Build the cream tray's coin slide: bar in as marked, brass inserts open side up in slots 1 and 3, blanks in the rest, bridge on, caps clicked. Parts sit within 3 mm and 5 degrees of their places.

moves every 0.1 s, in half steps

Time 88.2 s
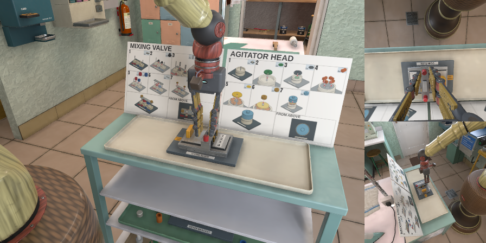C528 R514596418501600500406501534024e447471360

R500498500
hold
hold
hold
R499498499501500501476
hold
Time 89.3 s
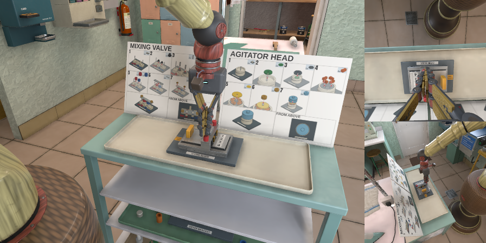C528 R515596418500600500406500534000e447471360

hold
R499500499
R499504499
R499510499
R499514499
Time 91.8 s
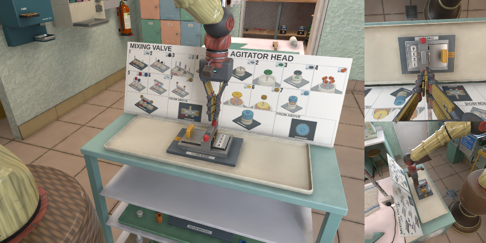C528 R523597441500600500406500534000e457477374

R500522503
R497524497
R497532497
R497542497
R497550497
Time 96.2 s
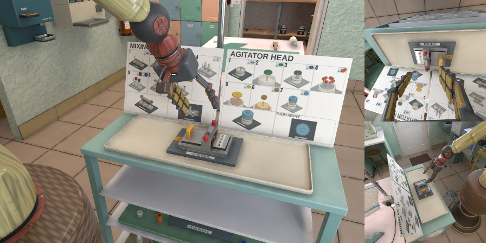C528 R509578419539584539411524539080e417462334

done
